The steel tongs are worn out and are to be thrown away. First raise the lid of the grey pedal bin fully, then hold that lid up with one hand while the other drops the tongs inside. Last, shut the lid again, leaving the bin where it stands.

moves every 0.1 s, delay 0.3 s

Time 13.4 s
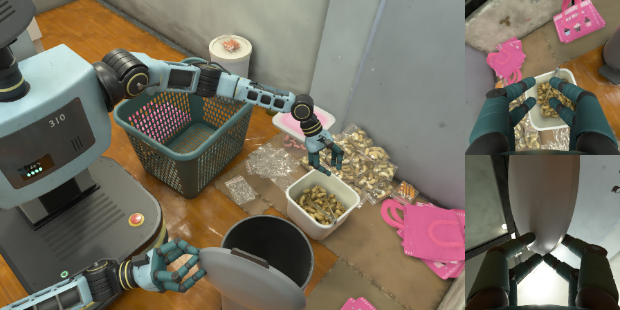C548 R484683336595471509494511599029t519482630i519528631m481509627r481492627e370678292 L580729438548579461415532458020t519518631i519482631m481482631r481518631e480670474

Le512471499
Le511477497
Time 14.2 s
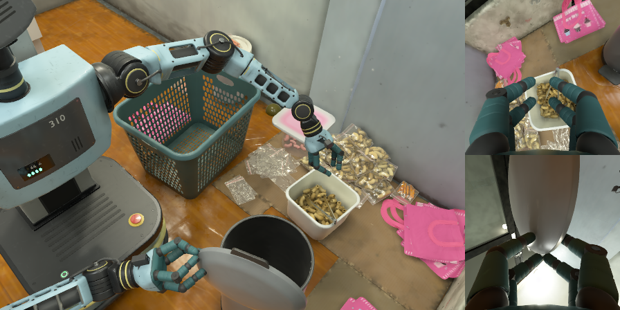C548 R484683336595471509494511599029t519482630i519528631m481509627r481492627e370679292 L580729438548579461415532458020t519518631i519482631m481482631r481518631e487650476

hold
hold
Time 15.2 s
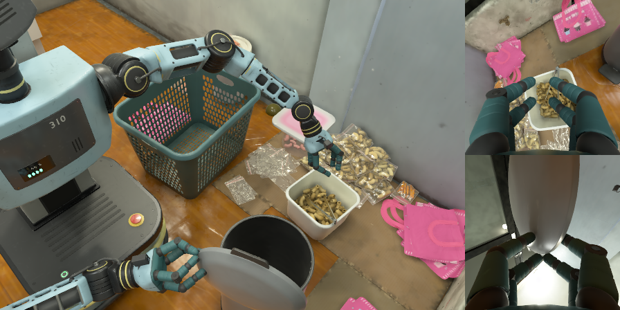C548 R484684336595471509494511599029t519482630i519528631m481509627r481492627e369679292 L580730439548579461415531458020t519518631i519482631m481482631r481518631e488650476

Re500514495 L499520500e500522500
Re500515495 L499522500e500524500
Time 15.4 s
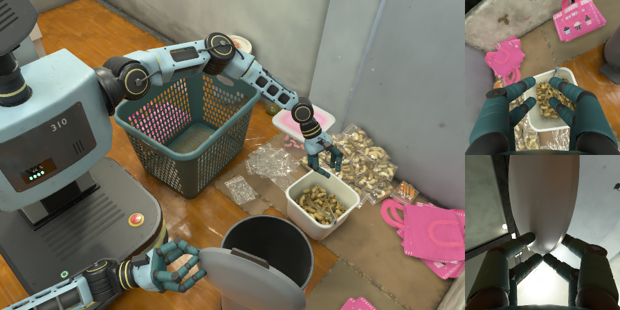C548 R484684336595471509494511599029t519482630i519528631m481509627r481492627e369680291 L580732439548579461415531458020t519518631i519482631m481482631r481518631e488652476

Re500516494 L499524500e500525500
Re501517494 L500525500e500527500
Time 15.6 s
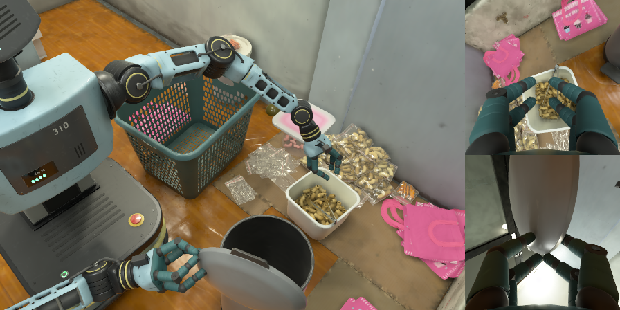C548 R484683336595471509494511599029t519482630i519527631m481509627r481492627e369682291 L580736439548579461415531458020t519518631i519482631m481482631r481518631e488655476

Re501517494 L500526500e500528500
Re502516494 L500527500e500529500
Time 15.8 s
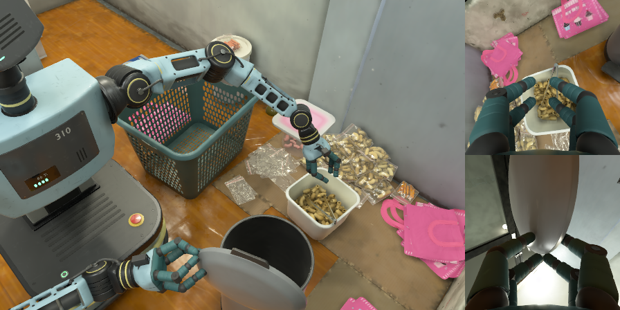C548 R484683336595471509494511599029t519482630i519527631m481508627r481492627e369685290 L580740439548579461415531458020t519518631i519482631m481482631r481518631e488658476

Re502515494 L499527500e500529500
Re503515494 L499527500e500529499
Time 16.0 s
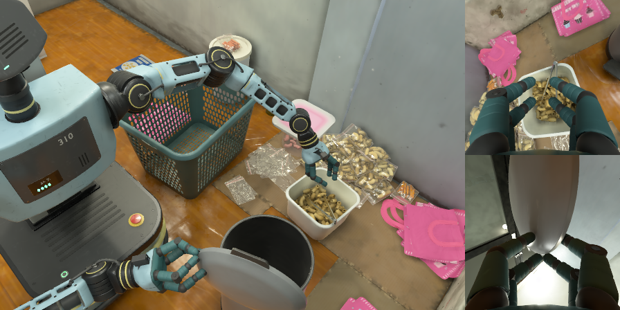C548 R484683336595471509494511599029t519482630i519527631m481508627r481492627e369688289 L580744439548579461415531458020t519518631i519482631m481482631r481518631e488663476

Re503514494 L499527500e500528499
Re504513494 L500526500e500527499
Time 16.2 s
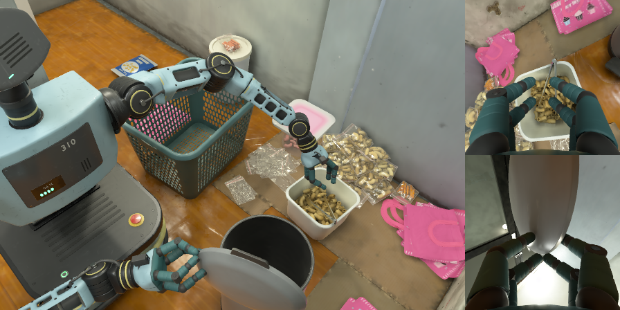C548 R484683336595471509494511599029t519482630i519527631m481508627r481492627e369691288 L580749439548579461415531458020t519518631i519482631m481482631r481518631e488667476

Re504512494 L500525500e500527500
R500499499e504512494 L500523500e500525500
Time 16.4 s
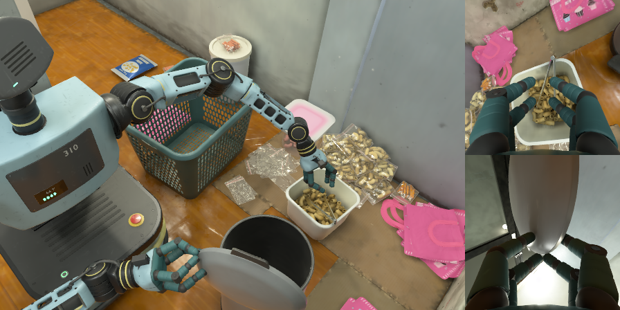C548 R484683336595471509494511599029t519482630i519527631m481508627r481492627e370693287 L580753439548579461415531458020t519518631i519482631m481482631r481518631e488672476

Re504512494 L499521500e500523501
Re504510495 L500518500e500521501
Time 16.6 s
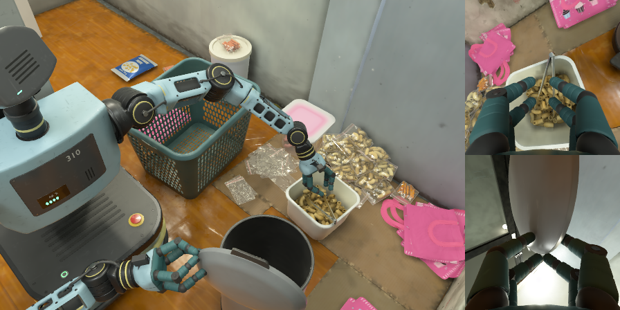C548 R484683336595471509494511599029t519482630i519527631m481508627r481492627e370696286 L580758439548579461415531458020t519518631i519482631m481482631r481518631e488677476

Re503508496 L500516500e500518501
L500513500e501515499
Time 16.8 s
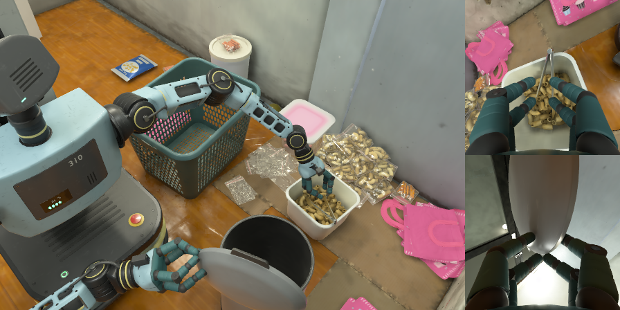C548 R484683336595471509494511599029t519482630i519527631m481508627r481492627e371698285 L580762439548579461415531458020t519518631i519482631m481482631r481518631e488681476

L499510500e499511500
R499500500 L499506500e500508500
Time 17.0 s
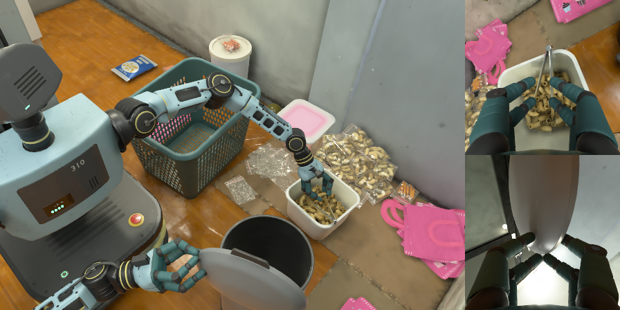C548 R485683336595471509494511599029t519482630i519527631m481508627r481492627e371700284 L580765439548579461415531458020t519518631i519482631m481482631r481518631e488684476

hold
hold
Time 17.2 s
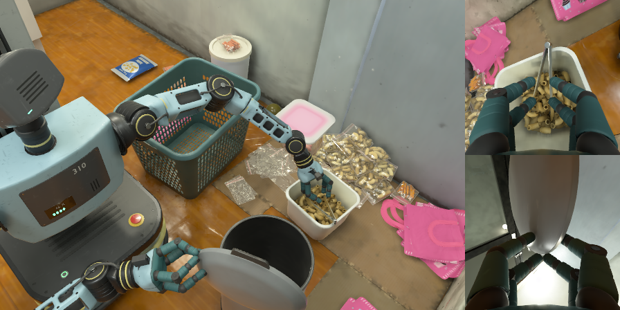C548 R485683336595471509494511599029t519482630i519527631m481508627r481492627e372701284 L580768439548579461415531458020t519518631i519482631m481482631r481518631e488687476

hold
hold
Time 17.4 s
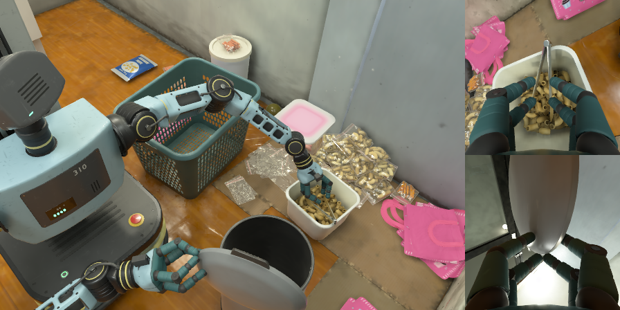C548 R484684336595471509494511599029t519482630i519527631m481508627r481492627e372701283 L580769439548579461415531458020t519518631i519482631m481482631r481518631e488688476

L500510499500499500500
R500499500 L501521499500498500500
L501531498500497500500
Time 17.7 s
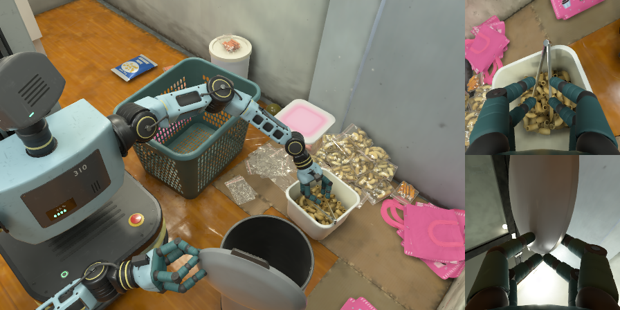C548 R484684336595471509494511599029t519482630i519527631m481508627r481492627e372702283 L580769439548579461415531458020t519518631i519482631m481482631r481518631e488689476

L501534498501496499500
L501532498
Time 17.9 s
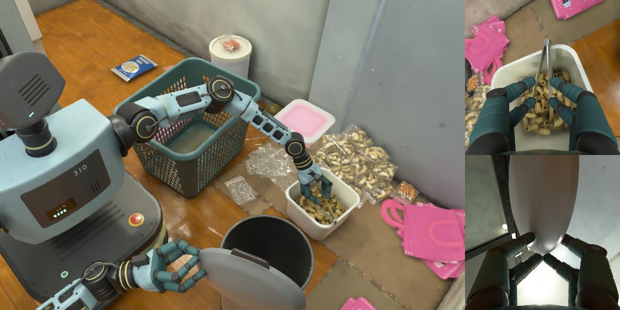C548 R484684336595471509494511599029t519482630i519527631m481508627r481492627e372702283 L580770439548579461415531458020t519518631i519482631m481482631r481518631e488689476

L501527499
L502521500500499500500
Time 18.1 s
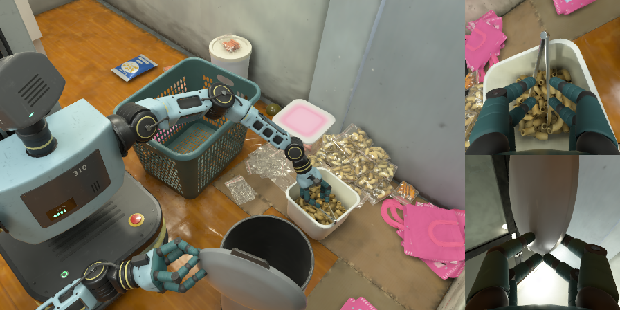C548 R485683336595471509494511599029t519482630i519527631m481508627r481492627e372702283 L580776438549579462416531456020t519518631i519482631m481482631r481518631e488693474

L501517500
L501510500
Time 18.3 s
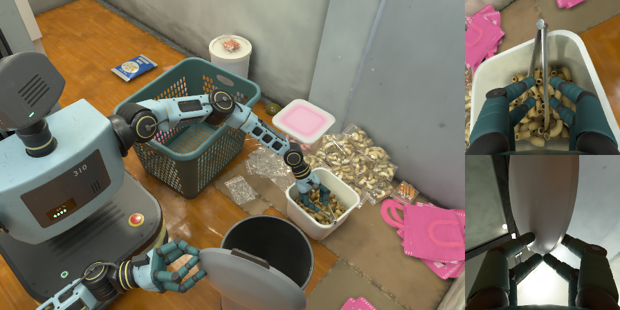C548 R485683336595471509494511599029t519482630i519527631m481508627r481492627e372702283 L580781438550579463417532455020t519518631i519482631m481482631r481518631e488698472

hold
hold
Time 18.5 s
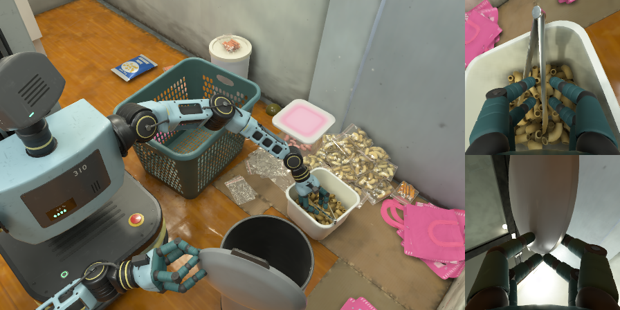C548 R485683336595471509494511599029t519482630i519527631m481508627r481492627e372702283 L581785438550579463417532455020t519518631i519482631m481482631r481518631e489701470

Lt500495500i500505500m500505500r500495500
hold
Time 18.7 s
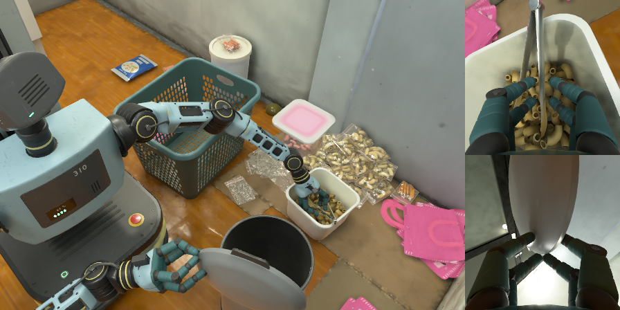C548 R485683336595471509494511599029t519482630i519527631m481508627r481492627e372702283 L581787438550579463417531454020t519518631i519482631m481482631r481518631e489704468

Lt500494500i500505500m500505500r500495500
Lt500494500i500505500m500505500r500495500
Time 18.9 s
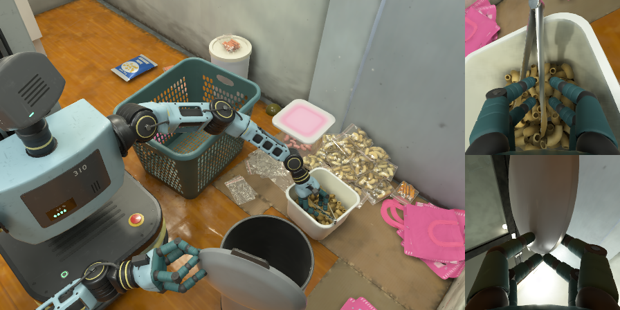C548 R485683336595471509494511599029t519482630i519527631m481508627r481492627e372702283 L581787438550579464417531454020t519518631i519482631m481482631r481518631e489704468

Lt500495500i500505500m500505500r500495500
Lt500494500i500505500m500505500r500495500
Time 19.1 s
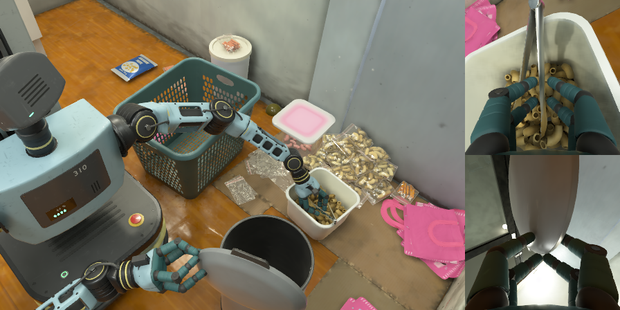C548 R485683336595471509494511599029t519482630i519527631m481508627r481492627e372702283 L581787438550579464417532454012t519514631i519486631m481485631r481514631e489704468

Lt500494500i500505500m500505500r500494500
Lt500499500i500501500m500505500r500499500
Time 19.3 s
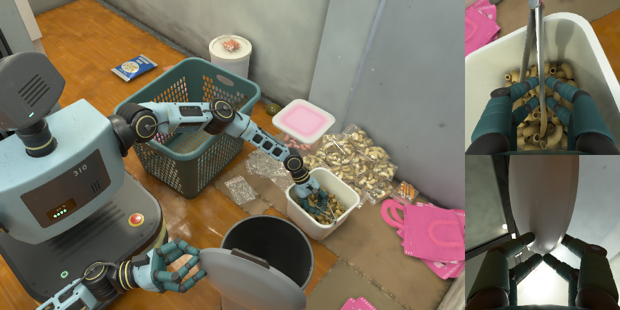C548 R485683336595471509494511599029t519482630i519527631m481508627r481492627e372702283 L581787438550579464417532454006t519511631i519488631m481488631r481512631e489704468

Lt500498499i500503499m500501500r500497499
Lt500490495i500515493m500512494r500486493
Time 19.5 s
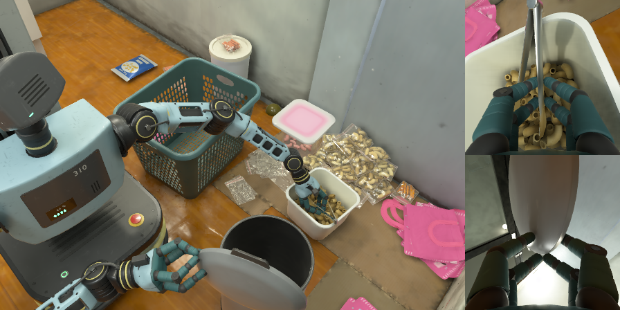C548 R485683336595471509494511599029t519482630i519527631m481508627r481492627e372702283 L581787438550579464417532454002t519508632i519490631m481491631r481510632e489704468

Lt500482490i500525485m500523486r500475485
L500499500t500479487i500531479m500529480r500470480
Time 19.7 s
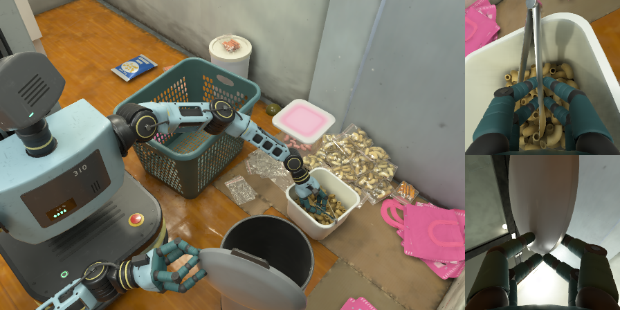C548 R485683336595471509494511599029t519482630i519527631m481508627r481492627e372702283 L581787438550579464417532454002t519508632i519490632m481492632r481509632e489704468

L500498500t500480488i500530480m500528481r500472481
L500494500r500472482
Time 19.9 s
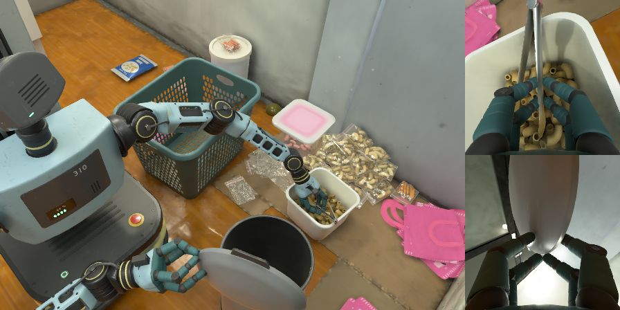C548 R485683336595471509494511599029t519482630i519527631m481508627r481492627e372702283 L581787438550579464417532454000t519506631i519491631m481493631r481507631e489704468

L500488500t500481489m500527482
L499482500
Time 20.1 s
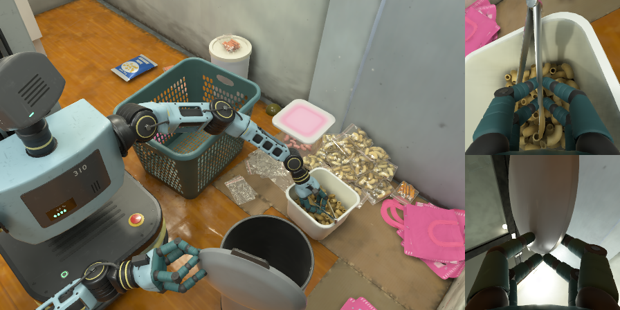C548 R485683336595471509494511599029t519482630i519527631m481508627r481492627e372702283 L581787438550579464417532454000t519505630i519492631m481494630r481506630e489704468

L499476499
L498467498
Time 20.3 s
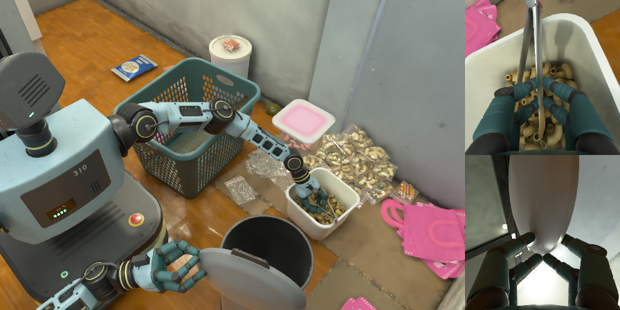C548 R485683336595471509494511599029t519482630i519527631m481508627r481492627e372702283 L581786438550579464417531454000t519505630i519492631m481494630r481506630e489704468

L497457497
L495447496
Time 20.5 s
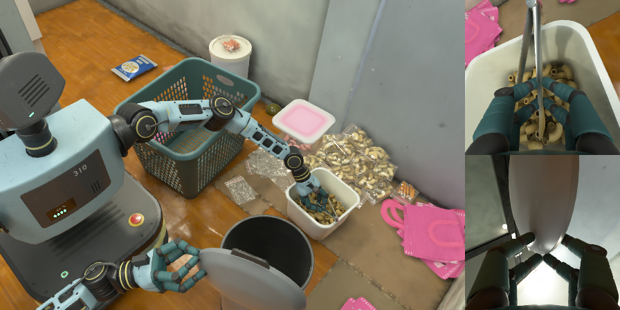C548 R485683336595471509494511599029t519482630i519527631m481508627r481492627e372702283 L581784438550579464417532454000t519505630i519492631m481494630r481506630e489702469

L495441495500500500500
L495444495
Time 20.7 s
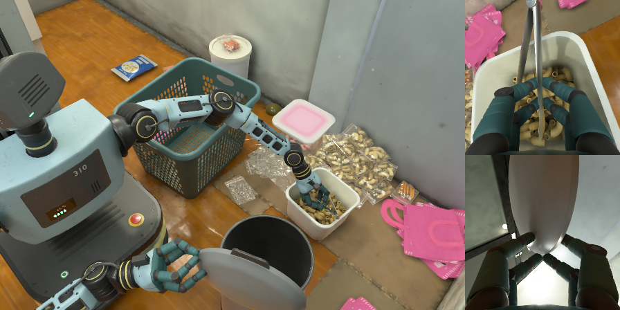C548 R485683336595471509494511599029t519482630i519527631m481508627r481492627e372702283 L581778438550579464417532454000t519505630i519492631m481494630r481506630e489698472

L496452496
L497469497
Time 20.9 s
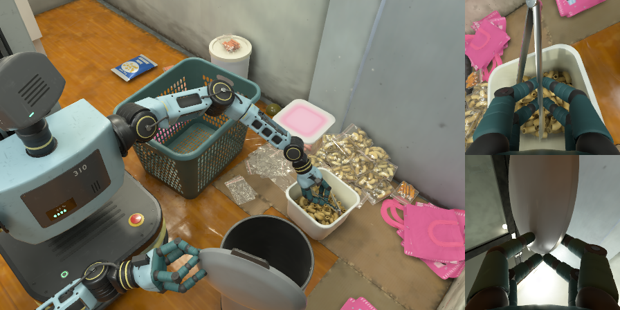C548 R485683336595471509494511599029t519482630i519527631m481508627r481492627e372702283 L580770437550579464417532454000t519505630i519492631m481494630r481506630e488691475

hold
L499494499
